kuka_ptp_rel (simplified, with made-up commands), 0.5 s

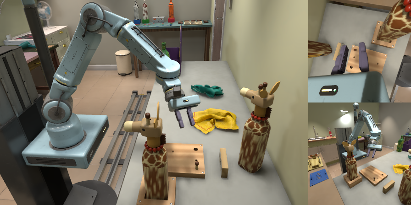R joints -23 29 -33 107 -60 39 -90, 593 -148 239, 30 -68 -67, -91 -41 1, 27. Torso joints 437. Camera 603 -760 666, -14 86 -49, 99 13 -6

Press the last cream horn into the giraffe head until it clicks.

PTP_REL {A1 -0.90, A2 12.95, A3 -1.33, A4 2.00, A5 -3.08, A6 -15.94, A7 18.19}
